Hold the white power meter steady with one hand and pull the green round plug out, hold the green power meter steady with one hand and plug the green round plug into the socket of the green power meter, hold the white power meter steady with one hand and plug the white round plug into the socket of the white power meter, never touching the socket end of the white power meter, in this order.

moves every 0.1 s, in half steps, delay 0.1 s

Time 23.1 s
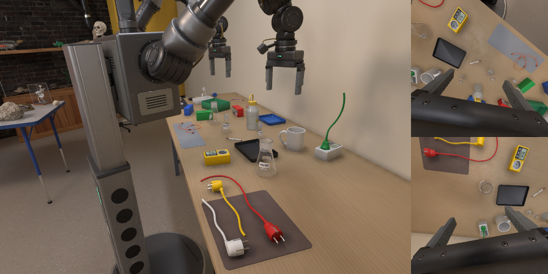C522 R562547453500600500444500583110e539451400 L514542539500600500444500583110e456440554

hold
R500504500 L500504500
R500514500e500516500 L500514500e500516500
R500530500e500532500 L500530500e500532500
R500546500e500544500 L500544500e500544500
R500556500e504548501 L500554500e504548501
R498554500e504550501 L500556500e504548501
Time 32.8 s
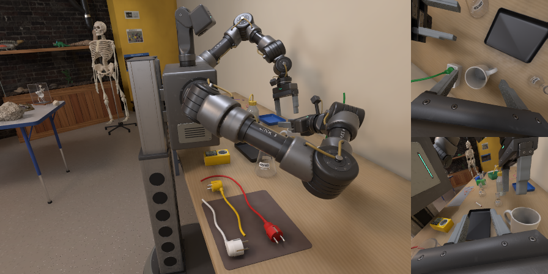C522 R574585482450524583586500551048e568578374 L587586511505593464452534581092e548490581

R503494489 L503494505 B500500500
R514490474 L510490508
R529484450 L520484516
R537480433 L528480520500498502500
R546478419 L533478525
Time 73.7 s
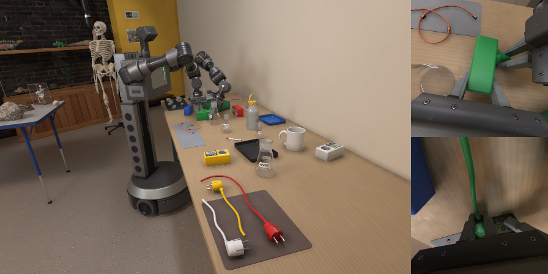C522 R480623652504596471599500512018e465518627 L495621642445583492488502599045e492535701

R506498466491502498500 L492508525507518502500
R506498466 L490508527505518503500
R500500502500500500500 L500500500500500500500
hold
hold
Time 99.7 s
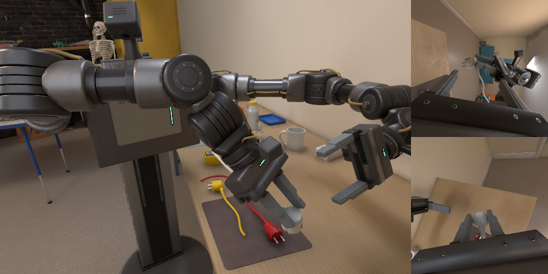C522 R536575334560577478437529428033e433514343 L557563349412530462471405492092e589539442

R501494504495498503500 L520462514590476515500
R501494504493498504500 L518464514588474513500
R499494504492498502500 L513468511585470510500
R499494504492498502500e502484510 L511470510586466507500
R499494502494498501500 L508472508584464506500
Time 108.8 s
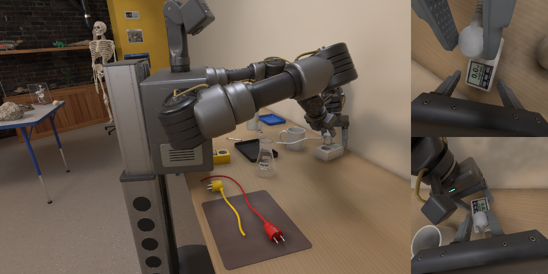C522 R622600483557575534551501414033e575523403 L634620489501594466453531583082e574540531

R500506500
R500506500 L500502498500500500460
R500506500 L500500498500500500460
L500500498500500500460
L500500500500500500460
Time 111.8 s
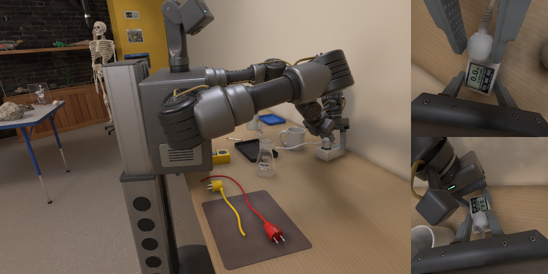C522 R622606483558575532549499413033e576528405 L634621489502594467453530583064e574541530

R502514501
R502514501
R504512501
R504514499
R504518499
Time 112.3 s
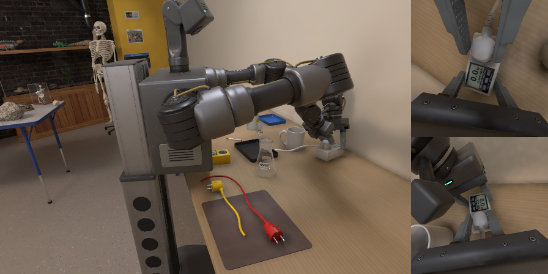C522 R622608483558574533549499413033e576529405 L634621489501594467453530583064e574541529

R502520500
R502522500
R500522500499500502500
R500522500
R500526498497500505500
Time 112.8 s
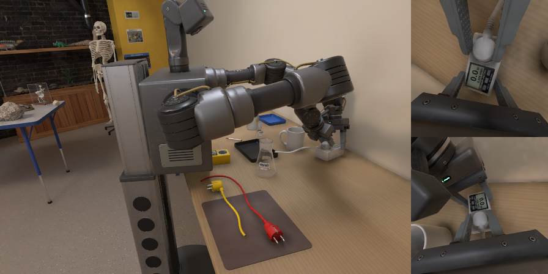C522 R622610483559574533549499413033e576531405 L634621489501595467453529583064e574540529

R498530499
R498534499496500507500
R496538499
R496540499
R495538497496500507500 L498520500494500500500
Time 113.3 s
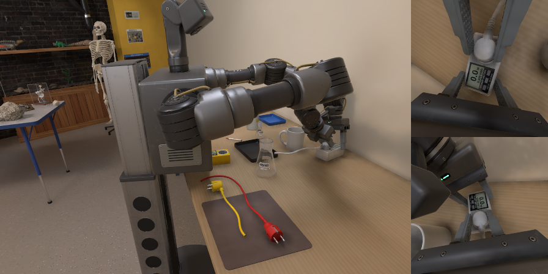C522 R622612483559574533549499413033e576532405 L634621489501595468453528583064e574540528

R495540497
R493544498496498509500
R504504501500500500500 L504504501500500500500
hold
L507504502
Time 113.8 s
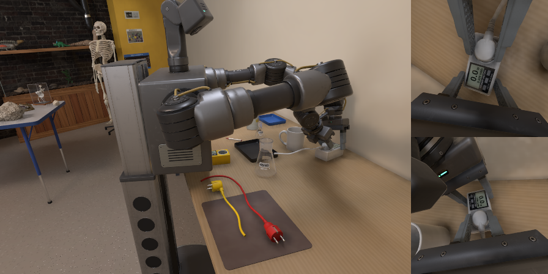C522 R622613483559574533549499413033e576533405 L634621489501595469453527584064e574540528

hold
hold
hold
R500500502500500502500 L500508502
R500496502 L500510502
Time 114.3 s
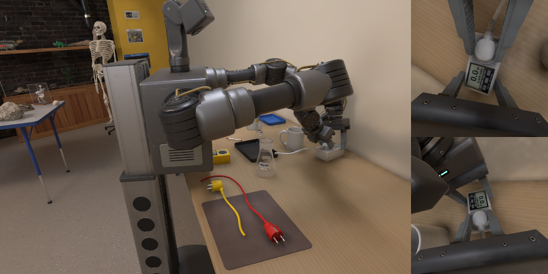C522 R622613483559574532549499413033e576533405 L634621489501595469453528584064e574540528

R500494502 L500512502
R500490500 L502514500500500502500e503518489
R500490500 Le503518489
hold
L500514500500500498500
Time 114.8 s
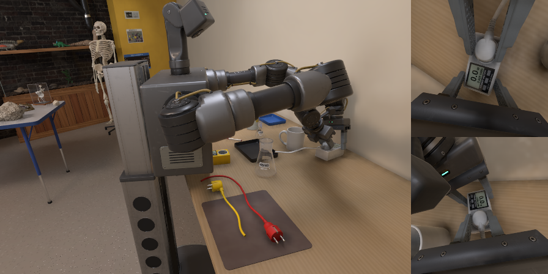C522 R622612483558575532549499413033e576533405 L634621489499595469452527583064e575541526

hold
hold
hold
R500496500 L500512500
R500498500 L500510500500500500500
R500500500500500502500 L500506500
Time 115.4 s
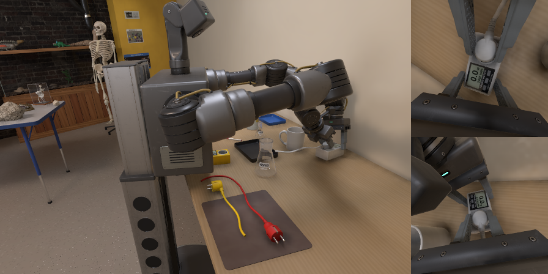C522 R622612483559575532549499413033e576533406 L634621489500595469452527583064e575541526

R500504500500500502519 L502502500500500500517
R498502500 L500500502
R496498499 L500494502
R493486496 L500476506498500500500
R488470493 L500452510
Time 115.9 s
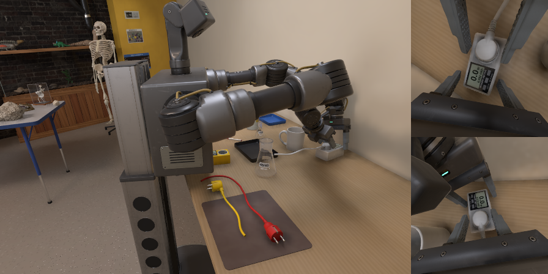C522 R622612483558575532549500413052e576532405 L634620489500595469452527583081e575540527

R481450488 L500426515
R474434486 L500406516
R471420484 L498394515
R472412486 L499392513
R476406487 L499394511e486426479
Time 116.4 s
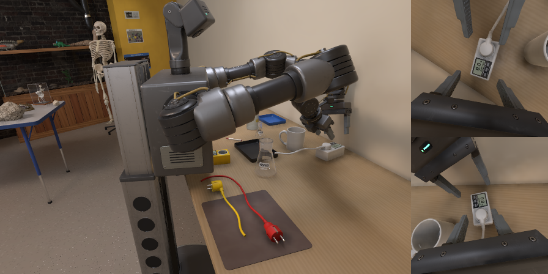C522 R616597480558575532549500413052e574519400 L634599493500595468452528583081e573526526

R478408487 L499402511e484426475
R483428490 L498424509
R488454495 L500452506
R496478499 L501478504
hold
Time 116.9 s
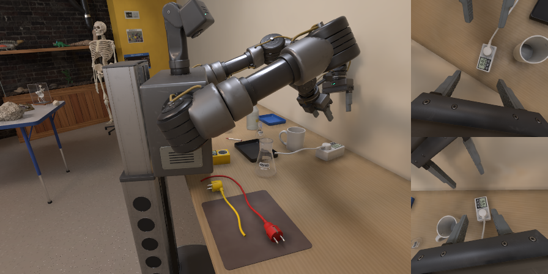C522 R612579478558575532549500413052e571508397 L634579495500595468452528583081e570515521

R500500500
hold
hold
hold
hold
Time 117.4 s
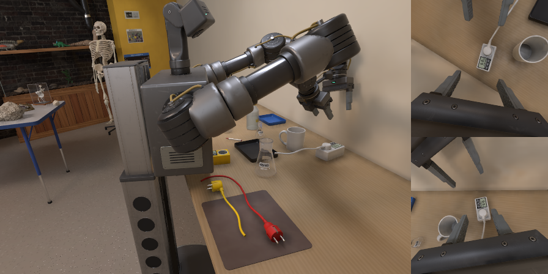C522 R612578478558575532549500413052e571508397 L634579495499595468452528583081e570515521

R498500499 L500500500
R498498499
hold
hold
hold
hold
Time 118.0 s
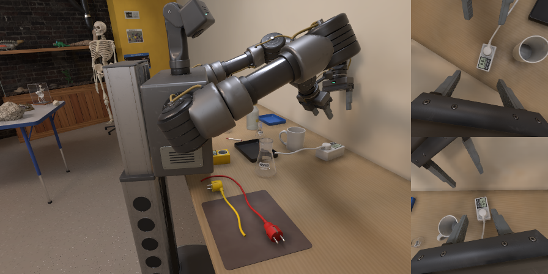C522 R612578477558575532549500413052e571508397 L634579495499595468452528583081e570515521

hold
hold
hold
hold
hold
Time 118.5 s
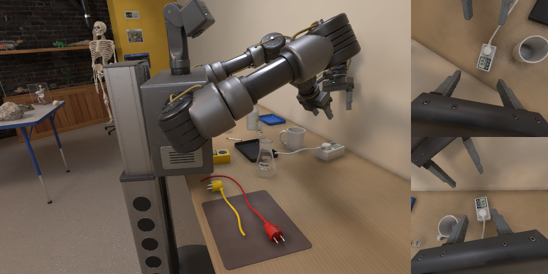C522 R612578477558575532549500413052e571508397 L634579495499595468452528583081e570515521

hold
hold
hold
hold
hold
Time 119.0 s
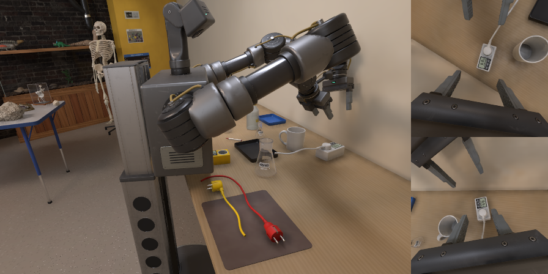C522 R612578477558575532549500413052e571508397 L634579495499595468452528583081e570515521

done
